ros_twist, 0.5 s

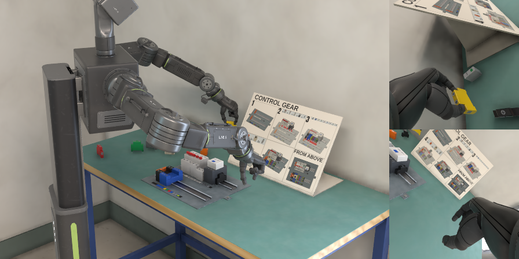R 431 -329 150, 0 1 -100, 90 43 0, 21, tips 12 16 104, 12 62 105, 5 37 62, -9 34 56, -18 33 50. L 634 320 100, 12 16 -98, -80 59 -1, 16, tips 12 -19 104, 12 -59 105, 5 -37 57, -8 -33 51, -17 -33 47. Base. Camera -301 -1899 973, 31 88 -35, 94 -33 -1

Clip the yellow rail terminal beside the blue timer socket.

right_twist: {linear: {x: -0.001, y: 0.000, z: 0.000}, angular: {x: 0.00, y: 0.00, z: 0.00}}
right_gripper: {position: 0.021}
right_thumb: {thumb_x: 0.000, thumb_y: 0.000, thumb_z: 0.000}
right_index: {index_x: 0.000, index_y: 0.000, index_z: 0.000}
right_middle: {middle_x: 0.000, middle_y: 0.000, middle_z: 0.000}
right_ring: {ring_x: 0.000, ring_y: 0.000, ring_z: 0.000}
right_little: {little_x: 0.000, little_y: 0.000, little_z: 0.000}
left_twist: {linear: {x: -0.068, y: 0.001, z: 0.003}, angular: {x: -0.06, y: 0.04, z: 0.06}}
left_gripper: {position: 0.001}
left_thumb: {thumb_x: 0.003, thumb_y: -0.017, thumb_z: -0.004}
left_index: {index_x: 0.003, index_y: 0.013, index_z: -0.003}
left_middle: {middle_x: 0.000, middle_y: 0.000, middle_z: -0.003}
left_ring: {ring_x: 0.000, ring_y: -0.002, ring_z: -0.006}
left_little: {little_x: 0.000, little_y: -0.002, little_z: -0.003}
cmd_vel: {linear: {x: 0.000, y: 0.000}, angular: {z: 0.000}}
